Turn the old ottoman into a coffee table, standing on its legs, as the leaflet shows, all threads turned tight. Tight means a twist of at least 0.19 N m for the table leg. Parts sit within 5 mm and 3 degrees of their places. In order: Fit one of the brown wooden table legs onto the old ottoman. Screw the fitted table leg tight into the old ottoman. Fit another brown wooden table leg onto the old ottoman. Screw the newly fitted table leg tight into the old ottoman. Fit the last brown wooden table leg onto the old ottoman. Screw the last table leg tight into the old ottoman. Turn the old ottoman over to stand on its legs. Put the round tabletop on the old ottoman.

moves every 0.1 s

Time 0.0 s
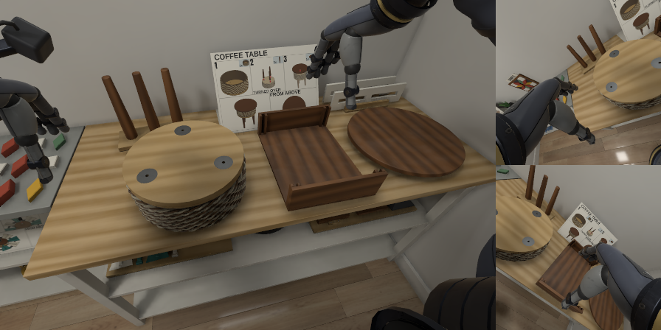C546 R538551348500600500467500594096t515488623i521606624m504606625r487607622l472604602e613544306 L426561320500600500533500406096t515512623i521394624m504394625r487393622l472396602e371538252 E479546

hold
R500498500 L500499500
R500495500e500495500 L500495500e500495500
R500491500e500490500 L500490500e500490500
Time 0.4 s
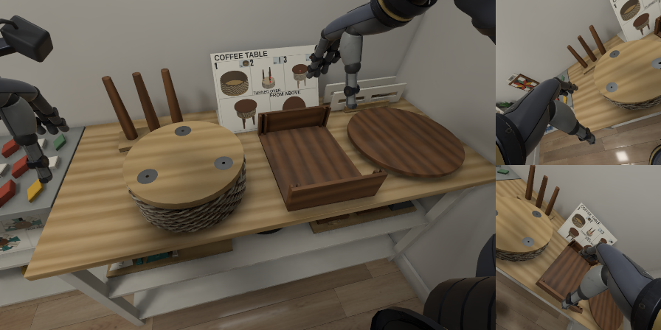C546 R538551348500600500467500594096t515488623i521606624m504606625r487607622l472604602e613544306 L425561320500600500533500406096t515512623i521394624m504394625r487393622l472396602e371539251 E479546

R500486499e501486500 L500486500e500485500
R500482499e500482500 L500482499e500482500
R500478500e500478500 L500478499e500479500
R500474500e499476501 L500474500e501476500
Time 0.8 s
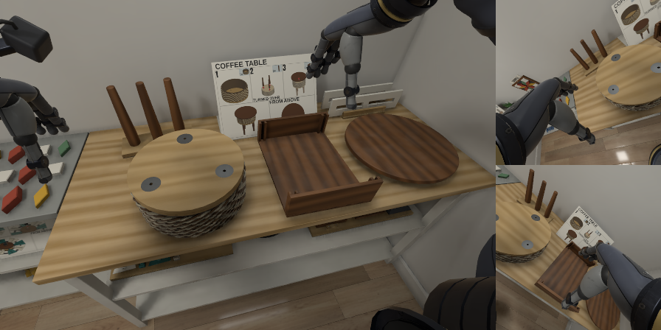C546 R538551348500600500467500594096t515488623i521606624m504606625r487607622l472604602e613544306 L425561319500600500533500406096t515512623i521394624m504394625r487393622l472396602e371538252 E479546

R500474500e498477501 L500474500e501476501
R500476500e499478501 L500476500e501478501
R500478500e500479500 L500478500e500479501
R500478500e500478500 L500479500e500478500
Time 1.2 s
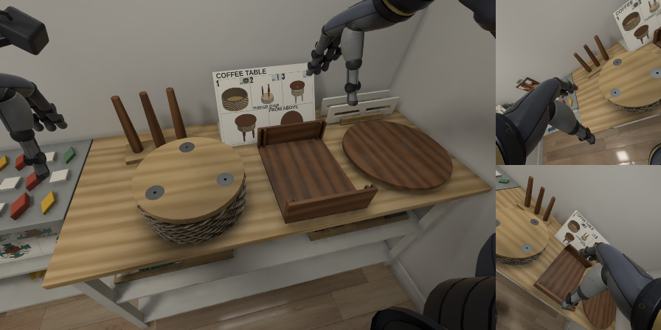C546 R538549348500600500467500594096t515488623i521606624m504606625r487607622l472604602e612544306 L425559320500600500533500406096t515512623i521394624m504394625r487393622l472396602e371539252 E479546

R500479500e500478500 L500479499e500478500
R500478500e500478500 L500478499e500478500
R500478499e500478500 L500477500e500478500
R500477499e500478500 L500477500e500478500
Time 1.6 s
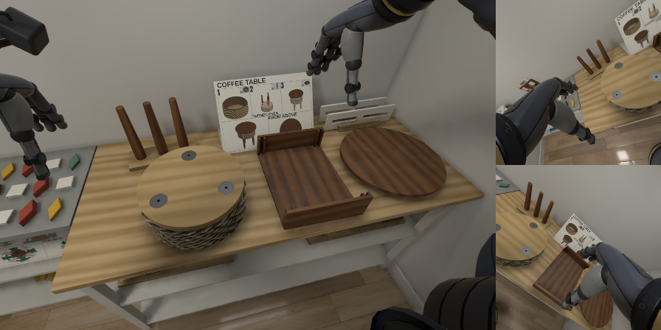C546 R538549348500600500467500594096t515488623i521606624m504606625r487607622l472604602e612543306 L426559320500600500533500406096t515512623i521394624m504394625r487393622l472396602e371538252 E479546

R500479500e500479500 L500479500e500479500
R500479500e500479500 L500479500e500479500
R500480500e501479499 L500480500e500479500
R500479500e500479500 L500479500e500479500
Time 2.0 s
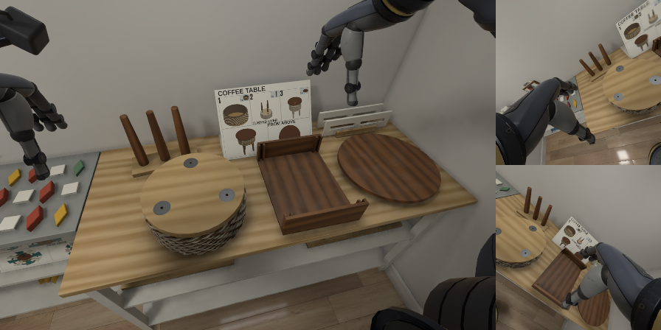C546 R538549348500600500467500594096t515488623i521606624m504606625r487607622l472604602e612544306 L426559320500600500533500406096t515512623i521394624m504394625r487393622l472396602e371539252 E479546

R500479500e500479500 L500479500e500479500
R500478500e500479500 L500479500e500479500
R500479500e500479500 L500479500e500479500
R500480500e500480500 L500480499e500480500
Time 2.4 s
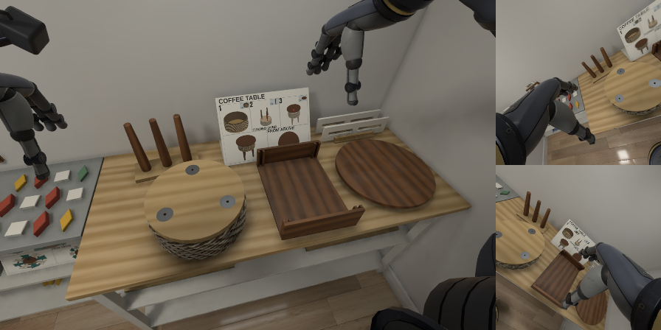C546 R538549348500600500467500594096t515488623i521606624m504606625r487607622l472604602e612544306 L426559320500600500533500406096t515512623i521394624m504394625r487393622l472396602e371538252 E479546

R500480499e500480500 L500479499e500480500
R500479499e500480500 L500480500e500480500
R500480500e500480500 L500481500e500480500
R500481500e500480500 L500481500e500480500
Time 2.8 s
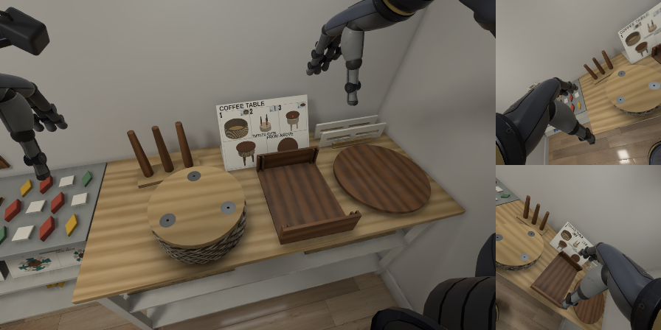C546 R538549348500600500467500594096t515488623i521606624m504606625r487607622l472604602e612544306 L426559320500600500533500406096t515512623i521394624m504394625r487393622l472396602e371539252 E479546

R500481500e501480499 L500480500e500480500
R500482500e501481499 L500482500e500481500
R500486500e502483498 L500486500e499483499
R500491500e502489498 L500492499e499489499
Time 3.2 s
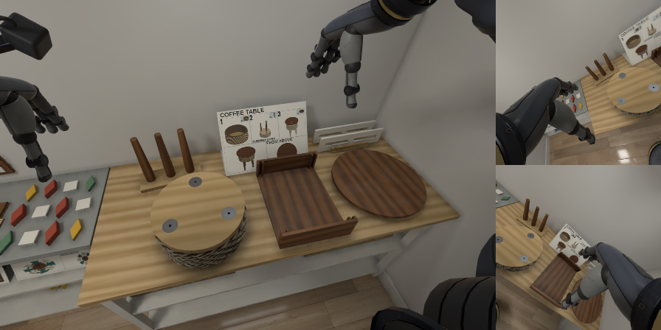C546 R538551348500600500467500594096t515488623i521606624m504606625r487607622l472604602e613544306 L425561320500600500533500406096t515512623i521394624m504394625r487393622l472396602e371539252 E479546

L500496499
L500499500
hold
R500499500
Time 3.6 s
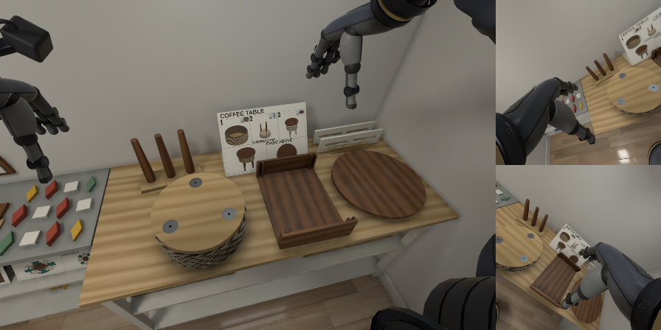C546 R538551348500600500467500594096t515488623i521606624m504606625r487607622l472604602e613543306 L426561319500600500533500406096t515512623i521394624m504394625r487393622l472396602e371538251 E479546

hold
hold
B500500492
B501500478
R501500500 L501499501 B503500461
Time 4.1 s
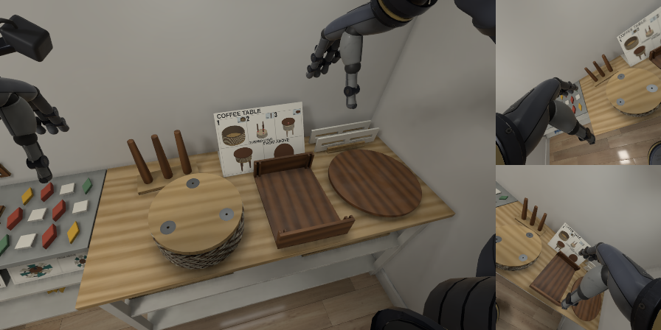C546 R538551348500600500467500594096t515488623i521606624m504606625r487607622l472604602e614543305 L426561320500600500533500406096t515512623i521394624m504394625r487393622l472396602e372538253 E479546

R503500501 B504500447
L504500503 B504500437
R503500501 B504500432
R502500499 B504500431
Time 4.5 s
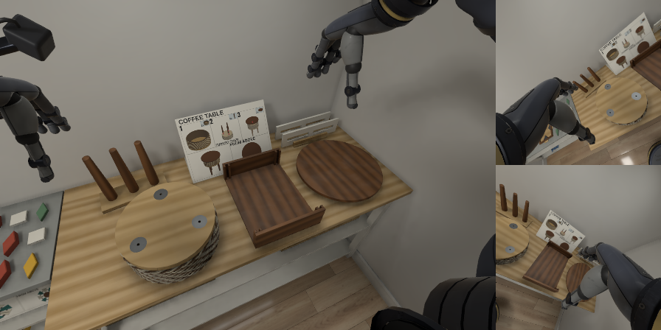C546 R538551347500600500467500594096t515488623i521606624m504606625r487607622l472604602e613543305 L426561320500600500533500406096t515512623i521394624m504394625r487393622l472396602e371538252 E479546

B504500435
B504500444
B503500456
L498500499 B502500471
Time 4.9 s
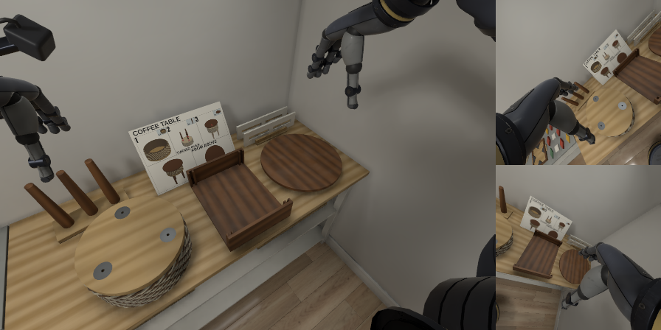C546 R538551347500600500467500594096t515488623i521606624m504606625r487607622l472604602e613543305 L426561320500600500533500406096t515512623i521394624m504394625r487393622l472396602e371538252 E479546

R498499500 B502500487
R497499499 L497499498 B509500488
R497499499 L497500499 B522500474
L499501503 B536499455
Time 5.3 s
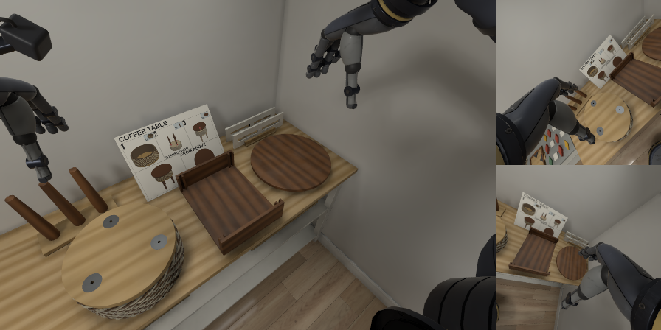C545 R538550348500600500467500594096t515488623i521606624m504606625r487607622l472604602e613543307 L425560320500600500533500406096t515512623i521394624m504394625r487393622l472396602e370538257 E479546

B544498445
R502505511 B544498445
B536498456
B522499473
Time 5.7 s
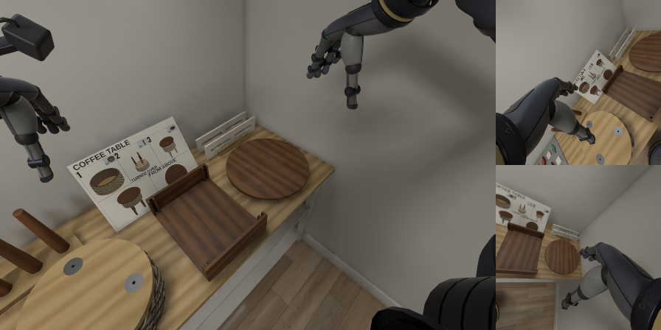C546 R538552347500600499467501594096t515488623i521606624m504606625r487607622l472604602e614543302 L426561319500600499533499406096t515512623i521394624m504394625r487393622l472396602e372538248 E479546

R502495488
L500495481
R500494482
hold
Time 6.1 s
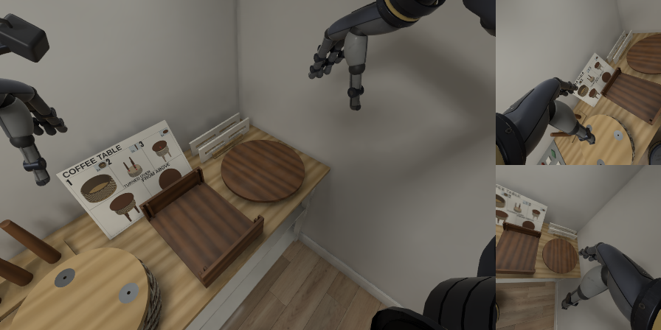C546 R538550346500600500467500594096t515488623i521606624m504606625r487607622l472604602e614543304 L426560318500600500533500406096t515512623i521394624m504394625r487393622l472396602e371537250 E479546

hold
hold
hold
hold
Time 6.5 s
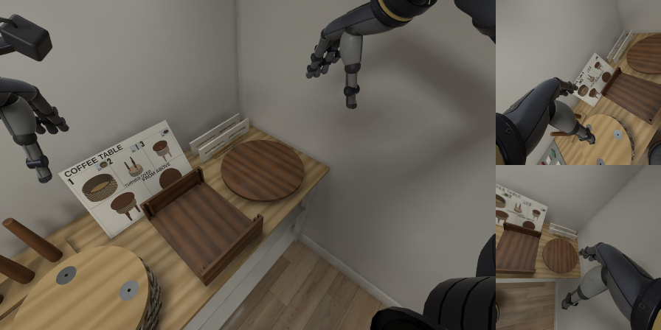C546 R538551347500600499467501594096t515488623i521606624m504606625r487607622l472604602e613543304 L425561319500600499533499406096t515512623i521394624m504394625r487393622l472396602e371538250 E479546

hold
hold
R501498495 L501498495 E506501
E526503
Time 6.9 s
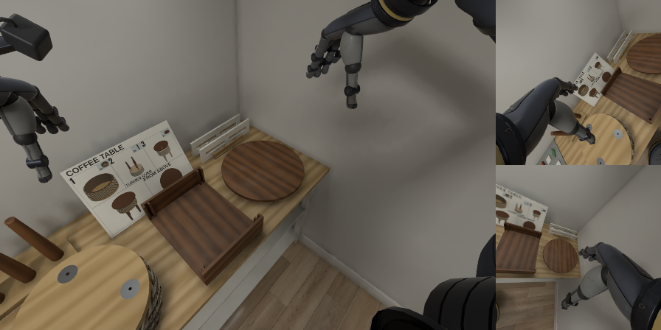C545 R538550348500600500467500594096t515488623i521606624m504606625r487607622l472604602e613543307 L426560320500600500533500406096t515512623i521394624m504394625r487393622l472396602e371538254 E480546

E558506
E592509
E620512
E636514
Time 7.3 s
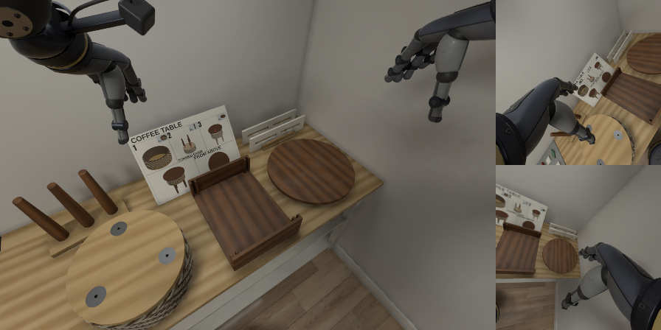C548 R574550329500600500499500600096t515488623i521606624m504606625r487607622l472604602e631543264 L458560339500600500501500400096t515512623i521394624m504394625r487393622l472396602e384537291 E498548

E639515
E627514
E602511
E566507
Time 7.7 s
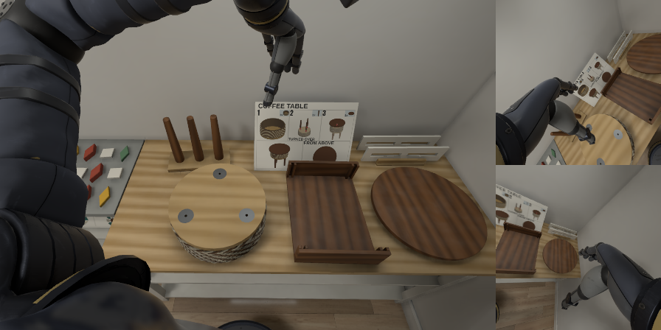C551 R614549275500600500552500585096t515488623i521606624m504606625r487607622l472604602e629542190 L522559344500600500448500415096t515512623i521394624m504394625r487393622l472396602e435536344 E530551

hold
hold
hold
hold
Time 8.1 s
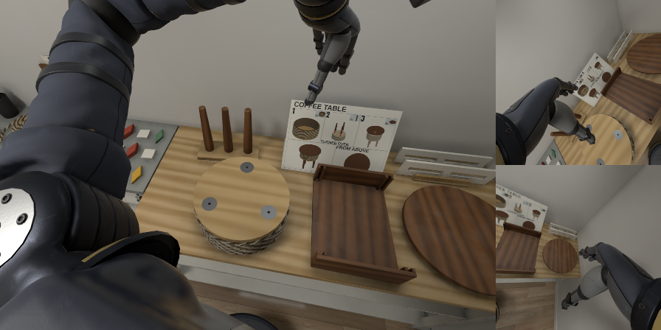C552 R619549261500600500562500578096t515488623i521606624m504606625r487607622l472604602e624541175 L535558341500600500438500422096t515512623i521394624m504394625r487393622l472396602e448536351 E537552

hold
hold
hold
Lm500503500
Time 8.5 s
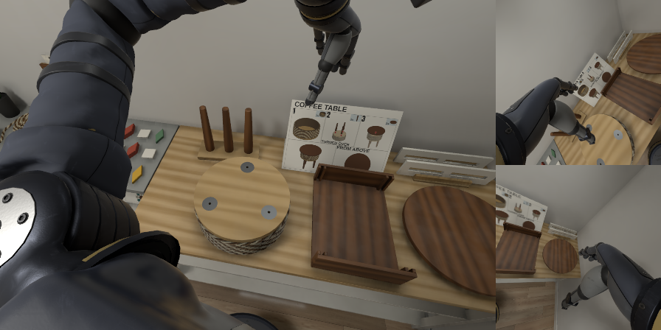C552 R619549261500600500562500578096t515488623i521606624m504606625r487607622l472604602e623541175 L535558341500600500438500422096t515512623i521394624m504394625r487393622l472396602e448536351 E537552

Li498500500m500520498r500513502l500503502
Li496500500m500547483r500540494l502524507
Li495500500m502556459r502561468l506556494
Lm502540454r503551450l507561465
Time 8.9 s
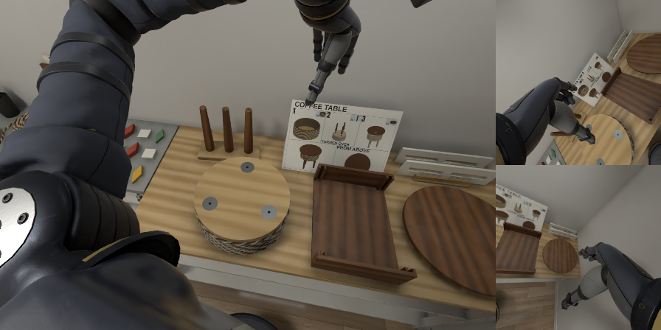C552 R619549261500600500562500578096t515488623i521606624m504606625r487607622l472604602e624541175 L535558341500600500438500422085t515512623i518395624m504429616r487422620l473411608e449536351 E537552

Li498500500m502516467r502525452l504538454
Lr501505474l502510464
Lm500500496l500500488
Lt500499500i500502500r500500498l501499495
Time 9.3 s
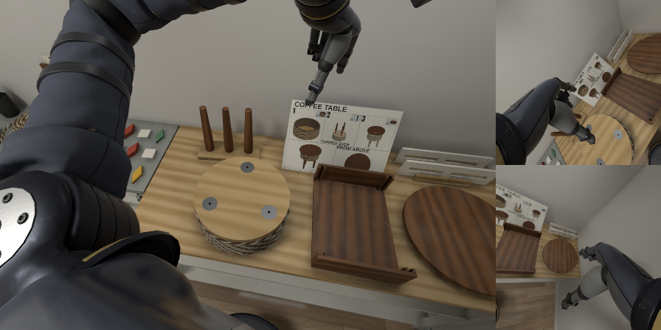C552 R619549261500600500562500578096t515488623i521606624m504606625r487607622l472604602e623541175 L535558341500600500438500422071t515512623i516395624m506457575r490460567l478462562e449536351 E537552

L497505507t500490501i500510501
L493513517t500487501i500512501
L488522529500501500500t500485501i500515501
L484529539500502500500t500487500i500513500
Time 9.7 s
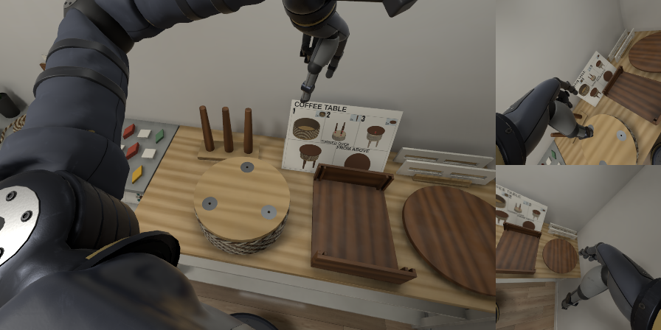C552 R619549261500600500562500578096t515488623i521606624m504606625r487607622l472604602e623541175 L533564348500600500437500422052t515499624i516408625m506456575r490460566l479461560e443540351 E537552

L482534545500503500500t500494500i500506500
L481536548500503500500t500494500i500504500
L480536548500503499500t500494500i500505500m500500499r500500499l500500499
L481536548501503499500t499499500i499502500
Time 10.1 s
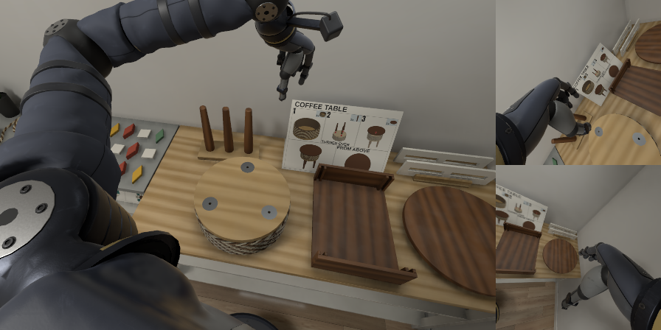C552 R619549261500600500562500578096t515488623i521606624m504606625r487607622l472604602e624541175 L526579368500600499434499425039t515490624i516417625m506456574r490460566l479461560e431550348 E537552

L481537548501503500500t500499500e481512493
L481537549501504500500t500501500e486509494
L481536549500504499500i500499500m500500501r500500501
L481536549500503499500
